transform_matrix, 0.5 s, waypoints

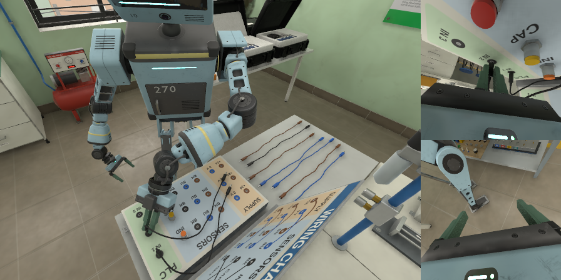R 74 -374 481, 27 63 -73, 90 -44 -5, 110. L 633 -107 903, 55 -33 -77, 51 86 0, 11. Base. Camera 902 30 1512, -72 12 -69, 14 99 3
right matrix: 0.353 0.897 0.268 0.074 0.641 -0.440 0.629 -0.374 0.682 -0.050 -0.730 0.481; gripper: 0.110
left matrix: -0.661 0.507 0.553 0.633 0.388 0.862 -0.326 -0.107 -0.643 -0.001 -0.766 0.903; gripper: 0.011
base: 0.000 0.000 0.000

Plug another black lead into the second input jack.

right matrix: 0.353 0.897 0.268 0.075 0.641 -0.440 0.629 -0.374 0.682 -0.050 -0.730 0.481
left matrix: -0.664 0.507 0.549 0.633 0.390 0.862 -0.325 -0.108 -0.638 -0.002 -0.770 0.892; gripper: 0.000
